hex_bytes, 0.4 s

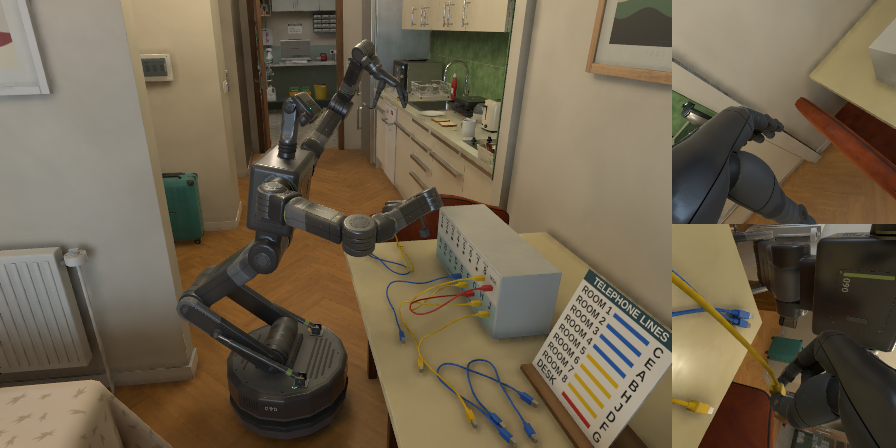R 186 658 1487, 1 66 75, -100 1 1, 0, tips 15 37 124, 16 57 125, 6 44 64, -10 42 56, -22 41 51. L 203 291 1810, 0 100 0, -99 0 15, 96, tips 15 12 123, 21 -106 124, 4 -106 125, -13 -107 122, -28 -104 102. Base. Camera 1557, -1 40 92, 100 2 0

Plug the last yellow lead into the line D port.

3EA7EE39D9DC606954FF78008008008008008008008008007F480D7F68008008007FC803800800800800000800800800800800800800800800800800800800800800800800800
